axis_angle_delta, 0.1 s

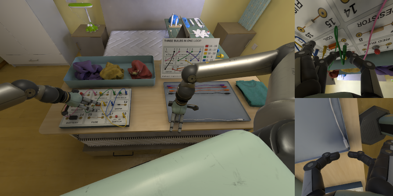R 372 -283 62, -3 3 -100, -89 46 4, 18, tips 0 -19 129, 23 100 132, 0 17 131, -23 103 129. L 621 204 94, 33 -36 -87, 75 66 1, 5, tips 0 14 144, 23 -78 145, 0 -9 146, -23 -78 145. Base. Head -19 54. Camera 124 -23 688, 55 -19 -81, -32 -95 0

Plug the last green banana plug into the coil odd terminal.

right position: 0.0 0.0 0.0; rotation: 0.50 0.02 -0.87 0.1; thumb: 0.0 0.0 0.0; index: 0.0 0.3 -0.3; middle: 0.0 0.0 0.0; ring: 0.0 0.0 0.0
left position: -0.1 -0.2 -0.4; rotation: -0.93 0.37 0.00 1.0; gripper: 0.0; thumb: 0.0 -1.0 -0.4; index: 0.0 0.0 0.0; middle: 0.0 1.5 -0.7; ring: 0.0 0.0 0.0
base: 0.0 0.0 0.0
head: 0.1 0.0
